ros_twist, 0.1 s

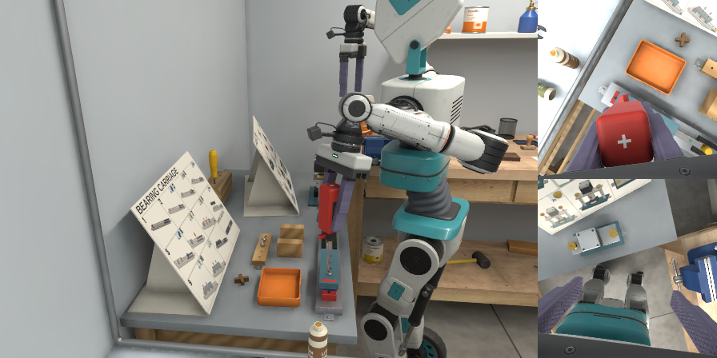R 302 -38 386, 0 0 -100, 0 -100 0, 128. L 69 631 200, 9 20 -97, 89 -46 -1, 42. Base. Camera -289 1432 623, 51 -79 -34, -84 -54 -2

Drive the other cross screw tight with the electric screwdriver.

right_twist: {linear: {x: 0.000, y: 0.000, z: 0.000}, angular: {x: 0.00, y: 0.00, z: 0.00}}
right_gripper: {position: 0.128}
left_twist: {linear: {x: 0.000, y: -0.003, z: -0.009}, angular: {x: 0.00, y: 0.00, z: 0.00}}
left_gripper: {position: 0.032}
cmd_vel: {linear: {x: 0.000, y: 0.000}, angular: {z: 0.00}}
